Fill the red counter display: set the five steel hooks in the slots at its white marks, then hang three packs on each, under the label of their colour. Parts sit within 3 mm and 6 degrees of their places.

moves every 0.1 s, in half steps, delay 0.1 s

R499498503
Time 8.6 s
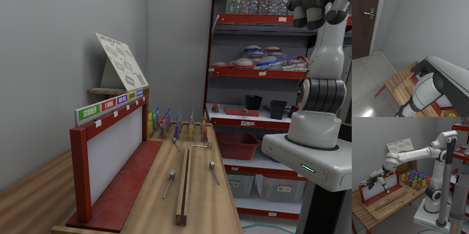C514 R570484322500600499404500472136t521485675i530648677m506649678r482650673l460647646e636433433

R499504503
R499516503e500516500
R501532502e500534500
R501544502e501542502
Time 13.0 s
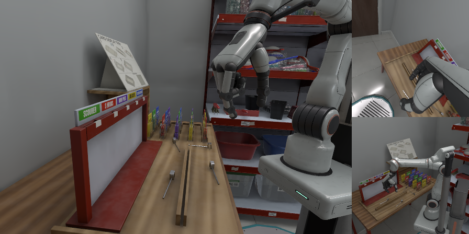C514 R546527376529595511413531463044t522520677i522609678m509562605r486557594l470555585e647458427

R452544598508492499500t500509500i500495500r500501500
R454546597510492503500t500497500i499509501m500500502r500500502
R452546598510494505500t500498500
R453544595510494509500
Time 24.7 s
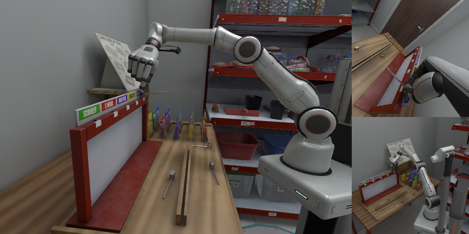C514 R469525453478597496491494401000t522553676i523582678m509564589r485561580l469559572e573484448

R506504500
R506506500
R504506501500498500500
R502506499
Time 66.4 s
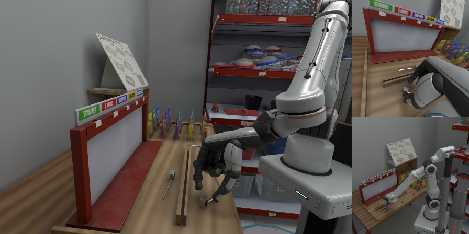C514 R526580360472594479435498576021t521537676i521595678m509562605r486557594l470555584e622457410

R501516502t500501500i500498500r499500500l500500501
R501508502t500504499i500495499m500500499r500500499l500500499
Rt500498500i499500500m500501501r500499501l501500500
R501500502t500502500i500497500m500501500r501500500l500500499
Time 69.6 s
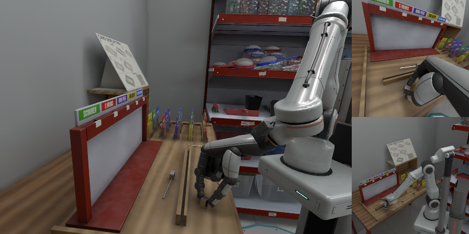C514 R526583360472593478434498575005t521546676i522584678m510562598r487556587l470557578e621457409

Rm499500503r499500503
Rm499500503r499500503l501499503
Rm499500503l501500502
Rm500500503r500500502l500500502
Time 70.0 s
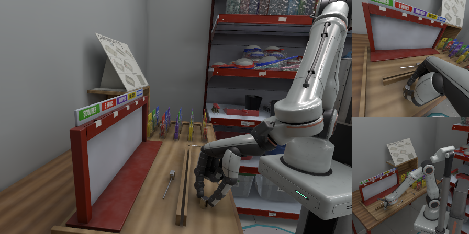C514 R526583360472593478434498575006t521547676i522586678m509561602r486556592l470555583e621457409

R501500502m500500503r500501502l500501502
R501502502
hold
hold
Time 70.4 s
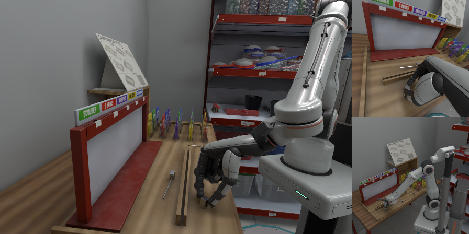C514 R526583360472593478434497575005t521547676i522586678m509561605r486557594l470556585e621457409

hold
Rt500504500i501494500
hold
Rt500504500i501494500
Rt500501500i500498499
Rt501505499i501494498m500500499r500500499l500500499
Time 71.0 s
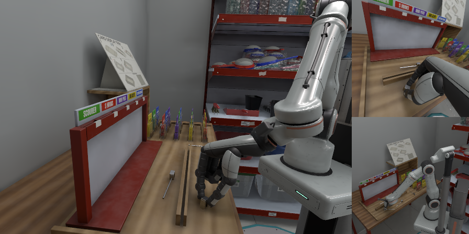C514 R526583360472593478434497575001t521549677i523582679m509561605r486557594l470556585e621457409

Rt501510497i502490496m500500496r500500496l501500496
Rt501513496i502488496m500500495
Rm500500495r500500496l501501496
Rt501513496i502488496m500500495r500500496l501501496
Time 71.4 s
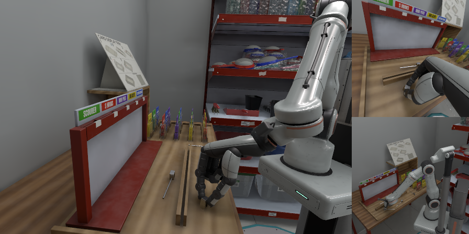C514 R526583360472593478434498575000t522550676i523580678m509562601r486557590l470556581e621457409

Rt501512496m500500496r500500496
Rm500500496r500501496l500501497
Rm500500496r500501496l500501497
hold
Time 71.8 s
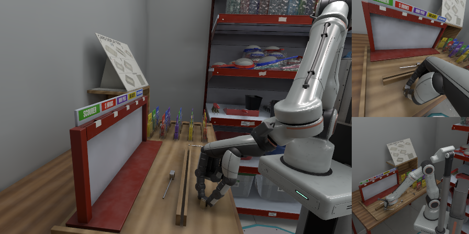C514 R526583360472593478434497575000t522551676i524580678m509562596r486557585l470557577e621457409

R501496502500502500500i501488496m500500496r500501496l500501497
R501490502
R498474505500504500500m500501497r499501497l500501498
R493454511499512498500
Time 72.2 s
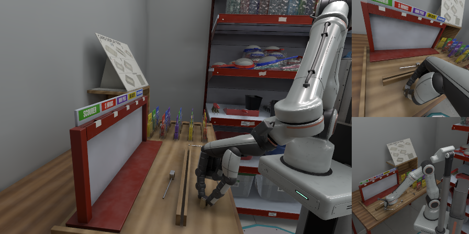C514 R526582360471593479435497576000t521551676i523580678m509562592r486558581l469559574e621457410

R483438525501522497500m500502498r499502499l500501499
R471426542504530494500
R459420559506536492500
R455422569504538492500
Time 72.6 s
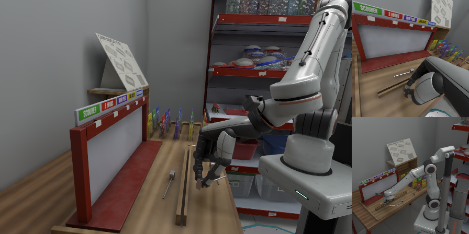C514 R522568367471595485450498587001t521551676i523580678m509564590r485560580l469560573e623457413

R451428577504540494500
R449432584504540494500
R448436586504540492500
R449440588504540492500
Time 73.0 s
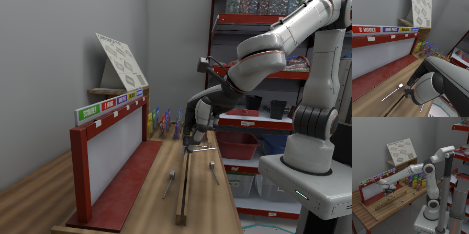C514 R511552385474596495477499597001t521551676i523580678m509564589r485560580l469560572e618457412

R449444588504540492500
R447446591504540492500
R446448593504536494500
R446450598502530495500
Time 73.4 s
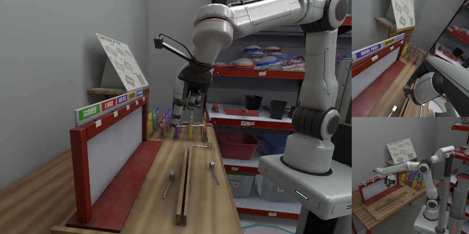C514 R500540404480598503506499600001t521551676i523580678m509564589r485560580l469560572e607460411

R448452599501522497500
R448454599502512499500
R448456599
R448460599
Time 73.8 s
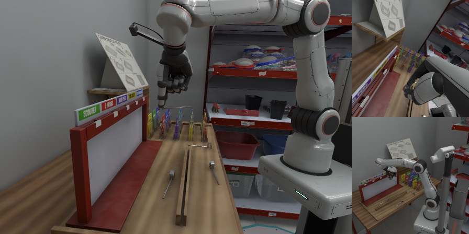C514 R487528428484599505519498598001t521551676i523580678m509564589r485560580l469560572e597463413

R448464597
R447470595
R451480583
R455492565
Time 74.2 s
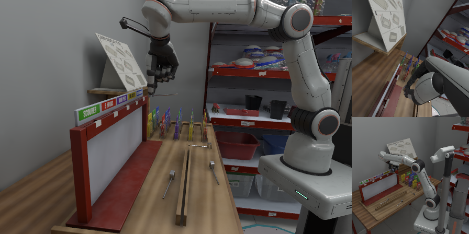C514 R476522448484599505519498598001t521551676i523580678m509564589r485560580l469560572e587468418

R465502540
R481508517
R491506505t503512496r500501499
hold
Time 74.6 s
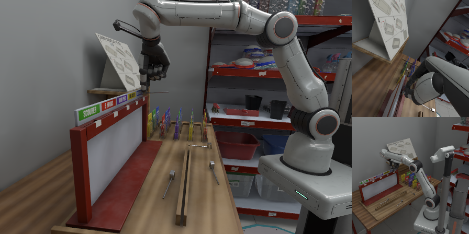C514 R471523454483598505519498598001t521551676i523580678m509564589r485560580l469560572e582471420

hold
R502498499
hold
hold
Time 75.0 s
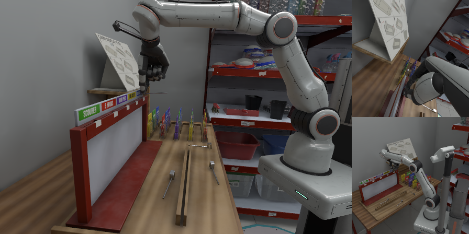C514 R470524454483598506519497598001t523551676i523580678m509564589r486561579l469560572e582471419

hold
R504498499t501512497
hold
R504498499
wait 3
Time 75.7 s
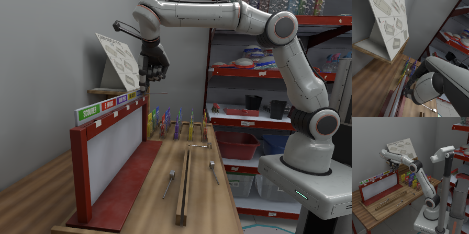C514 R470524454483598506519497598001t523550676i523580678m509564589r486561579l469560572e583471419

R502500499499498498500
R502502499499494496500
R504504499499492496500
R504506499499492498500
R504508499
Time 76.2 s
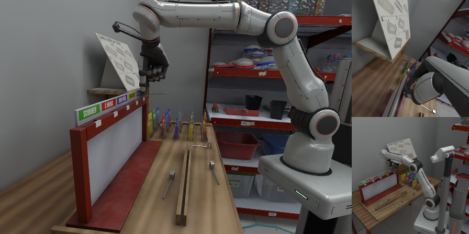C514 R471525453485599505515498599001t523550676i523580678m509564589r486561579l469560572e583470420

R502508499
R502508499500500500500
R502508499
R502508499
